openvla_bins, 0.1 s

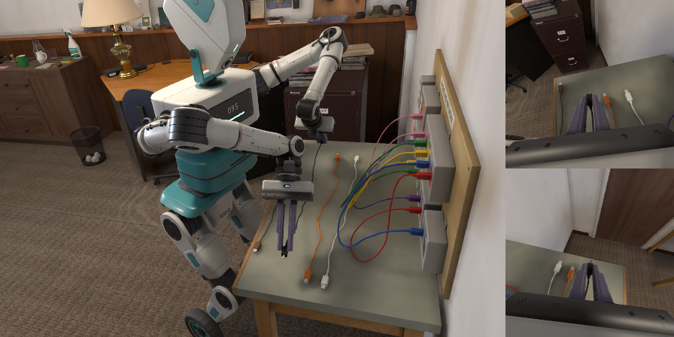R 83 198 958, -7 99 -16, -97 -3 24, 14. L 263 -111 1425, 34 30 89, 91 11 -39, 14. Base. Camera 769, -11 -85 -52

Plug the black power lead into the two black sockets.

134 121 120 126 116 121 0 131 125 114 129 141 136 0 128 128 128
